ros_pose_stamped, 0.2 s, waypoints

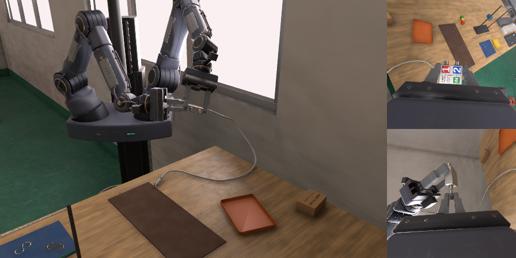R 406 304 226, 29 96 4, 22 -2 -97, 12. L 464 340 243, 69 -16 -71, 13 -94 33, 54. Camera 1494 346 632, -91 -1 -41, -1 100 -2
right_pose: {position: {x: 0.4058, y: 0.3038, z: 0.2257}, orientation: {x: -0.692, y: 0.025, z: -0.185, w: 0.698}}
right_gripper: {position: 0.0117}
left_pose: {position: {x: 0.4645, y: 0.3402, z: 0.2433}, orientation: {x: 0.916, y: 0.122, z: 0.358, w: 0.133}}
left_gripper: {position: 0.0541}

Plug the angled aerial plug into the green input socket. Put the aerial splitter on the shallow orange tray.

right_pose: {position: {x: 0.4088, y: 0.3039, z: 0.2258}, orientation: {x: -0.691, y: 0.024, z: -0.186, w: 0.699}}
right_gripper: {position: 0.0000}
left_pose: {position: {x: 0.4646, y: 0.3402, z: 0.2434}, orientation: {x: 0.916, y: 0.122, z: 0.358, w: 0.133}}
left_gripper: {position: 0.0443}
